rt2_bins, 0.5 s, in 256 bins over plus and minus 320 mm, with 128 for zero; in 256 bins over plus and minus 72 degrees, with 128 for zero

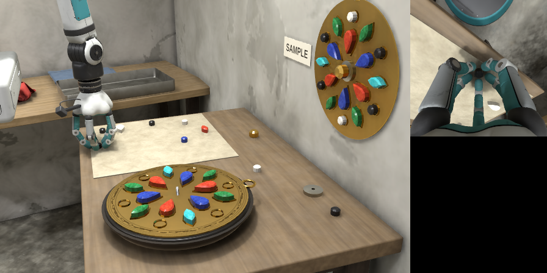R 325 209 17, 0 0 -100, 35 93 -1, 28, tips 0 -22 146, 21 -7 146, 13 18 146, -13 18 146, -21 -6 147. Base. Camera 258 -916 470, 30 88 -38, 94 -33 -3

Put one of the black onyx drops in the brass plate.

0 128 128 127 128 128 128 253 128 132 128 125 129 128 126 125 128 130 126 128 130 129 128 128 128 128
